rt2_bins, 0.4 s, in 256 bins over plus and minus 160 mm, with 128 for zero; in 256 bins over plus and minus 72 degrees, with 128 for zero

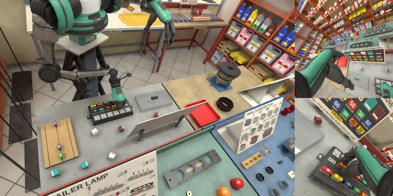R 375 -138 52, 1 -5 -100, 86 -50 3, 2, tips 15 35 124, 26 53 125, 5 52 124, -10 43 56, -22 42 51. L 488 -84 555, 0 0 -100, -100 0 0, 96, tips 15 12 123, 21 -106 124, 4 -106 125, -13 -107 122, -28 -104 102. Base. Camera 710 -684 871, -20 64 -74, 86 48 19

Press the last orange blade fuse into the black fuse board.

0 128 128 127 128 128 128 255 129 129 127 128 128 128 128 129 129 128 128 128 128 128 128 128 128 128 128 128 128 0 128 128 128 128 128 128 128 128 128 128 128 128 128 128 128 128 128 128
